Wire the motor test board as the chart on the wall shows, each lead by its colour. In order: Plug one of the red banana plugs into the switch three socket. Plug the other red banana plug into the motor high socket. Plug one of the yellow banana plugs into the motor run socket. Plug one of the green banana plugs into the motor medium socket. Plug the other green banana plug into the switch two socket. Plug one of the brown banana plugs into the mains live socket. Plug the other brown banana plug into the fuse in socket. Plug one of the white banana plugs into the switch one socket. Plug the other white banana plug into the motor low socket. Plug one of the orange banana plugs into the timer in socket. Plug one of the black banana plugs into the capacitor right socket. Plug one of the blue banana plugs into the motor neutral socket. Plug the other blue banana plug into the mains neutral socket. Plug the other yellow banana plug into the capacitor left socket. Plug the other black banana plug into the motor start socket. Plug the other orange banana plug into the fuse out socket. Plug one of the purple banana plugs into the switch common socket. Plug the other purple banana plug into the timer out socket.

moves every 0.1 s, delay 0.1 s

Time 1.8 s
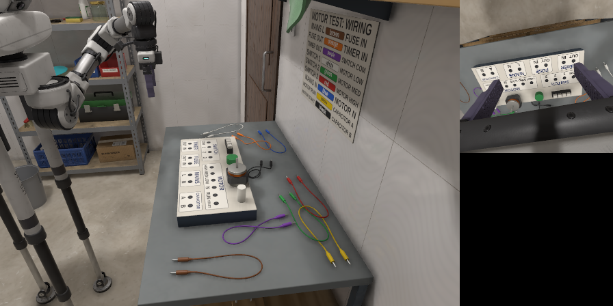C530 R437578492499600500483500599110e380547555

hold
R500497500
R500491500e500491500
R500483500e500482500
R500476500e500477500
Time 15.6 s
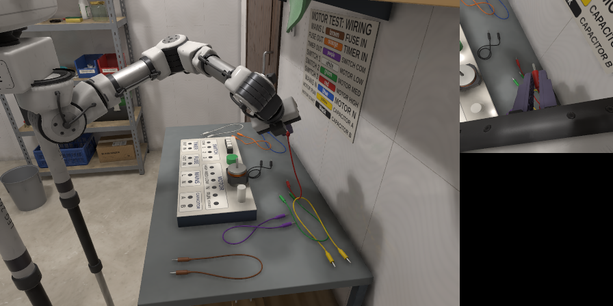C530 R540587434547566559587454482010e463542474

R481448465501507476500e493479495
R484446471500508478500e492485500
R487444479499509480500
R492440488496510484500
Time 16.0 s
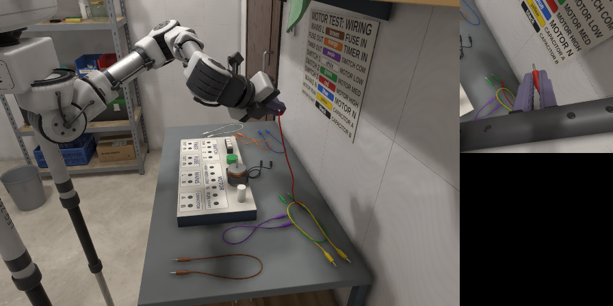C530 R532565420572545553564428475010e459534473

R496439493494512489500
R499445498492512495500e479495517
R500453500492510499500
R501466500493507501500
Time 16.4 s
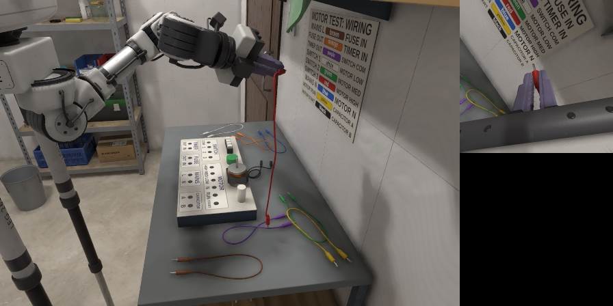C530 R529540416586536537547416473010e451530479

R501479500495505501500
R501491500
hold
hold
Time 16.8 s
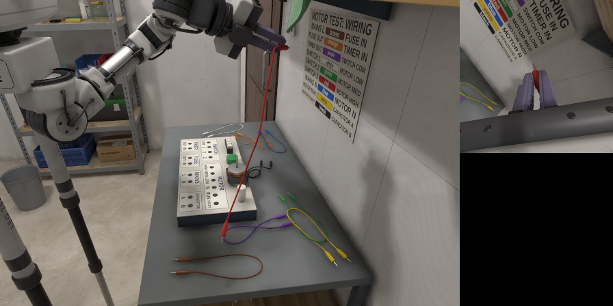C530 R530530416588539528546415476010e449530482

hold
hold
hold
hold
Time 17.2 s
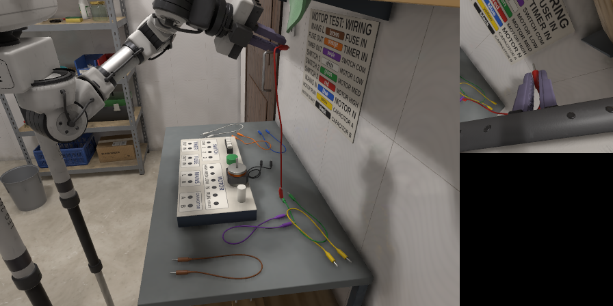C530 R530530416588539528546415476010e449530482

hold
hold
hold
hold
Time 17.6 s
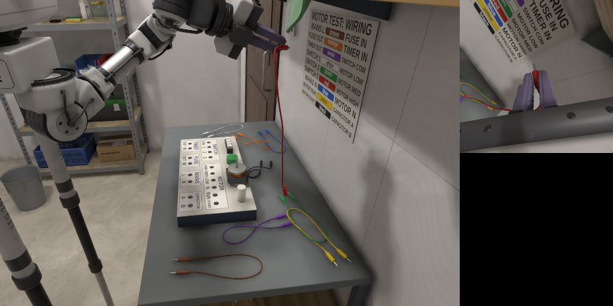C530 R530530416588539528546415476010e449530482

hold
hold
hold
hold
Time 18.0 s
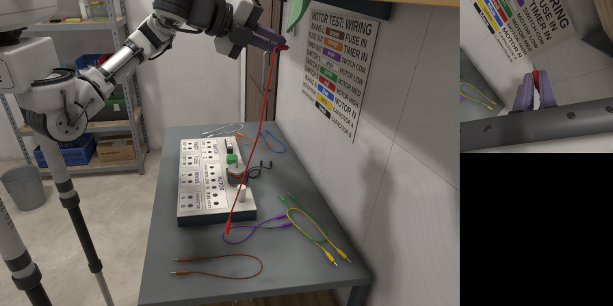C530 R530530416588539528546415476010e449530482

hold
hold
hold
hold
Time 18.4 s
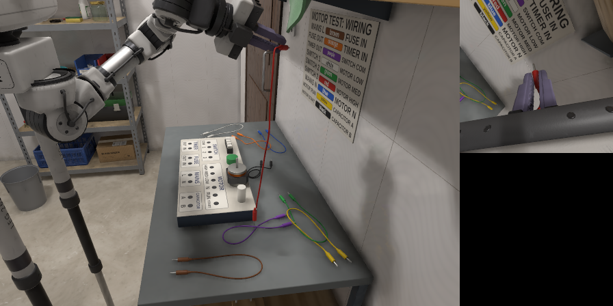C530 R530530416588539528546415476010e449530482

hold
hold
hold
hold
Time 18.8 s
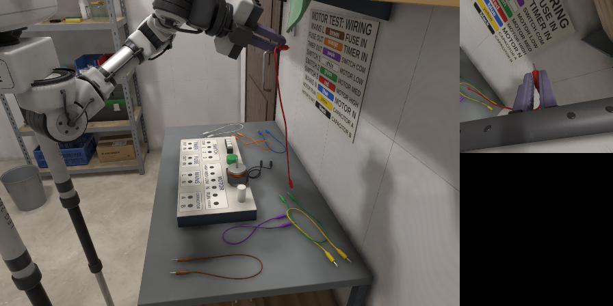C530 R530530416588539528546415476010e449530482

hold
hold
hold
hold
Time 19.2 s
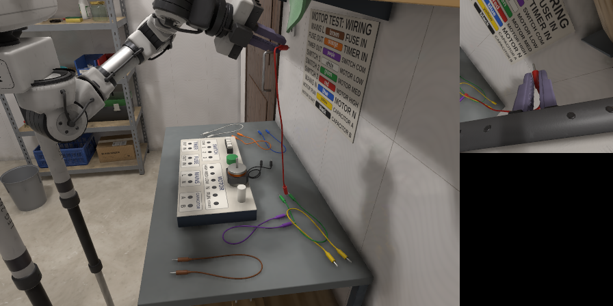C530 R530530416588539528546415476010e449530482

hold
hold
hold
hold
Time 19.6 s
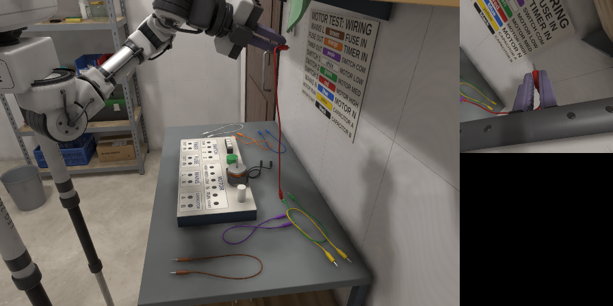C530 R530530416588539528546415476010e449530482

hold
hold
hold
hold
